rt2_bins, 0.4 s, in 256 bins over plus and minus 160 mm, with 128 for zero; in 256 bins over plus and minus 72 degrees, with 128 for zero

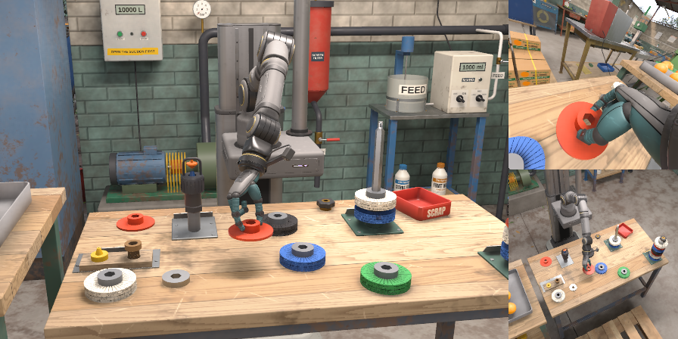R 662 -101 94, 31 19 -93, 53 -85 0, 22, tips 12 14 104, 13 61 105, 5 36 56. Base. Camera 1749 -235 559, -95 13 -30, 13 99 0

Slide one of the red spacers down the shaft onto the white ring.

0 103 181 178 128 128 148 233 128 128 128 128 128 128 128 128 126 128 128 128
